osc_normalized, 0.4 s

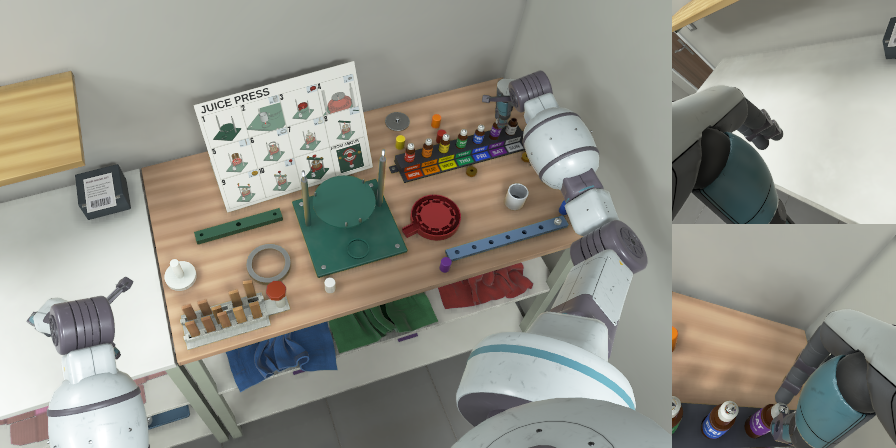R 240 -1086 111, 1 0 -100, 30 -95 0, 3, tips 18 40 153, 24 72 155, 9 56 78. L 808 -34 291, 0 0 -100, -100 0 0, 119, tips 21 14 152, 30 -130 154, 6 -130 154. Base. Camera 157 163 1406, 23 -48 -84, -91 -41 -1

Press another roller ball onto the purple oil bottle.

[0.000, -0.001, -0.029, 0.000, 0.000, 0.000, 1.00, -0.005, -0.008, 0.003, 0.000, 0.000, 0.000, 0.000, 0.000, 0.000, 0.000, 0.000, 0.000, 0.000, 0.000, 0.000, -1.00, 0.000, 0.000, 0.000, 0.000, 0.000, 0.000, 0.000, 0.000, 0.000, 0.000, 0.000, 0.000]
